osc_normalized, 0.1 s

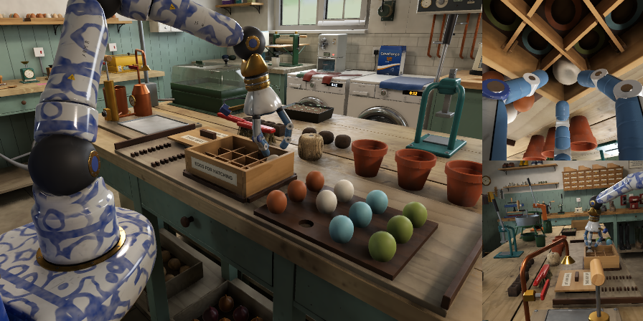R 462 -226 103, 9 -19 -98, 99 -5 10, 40, tips 0 -28 147, 23 15 147, -26 15 147. Base. Camera -300 -538 386, 83 43 -36, 46 -89 -2

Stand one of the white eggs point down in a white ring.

[0.000, 0.000, 0.003, 0.000, 0.000, 0.000, 0.45, 0.000, 0.005, -0.006, 0.000, 0.000, 0.000, 0.000, 0.000, 0.000, 0.000, 0.000, 0.000]
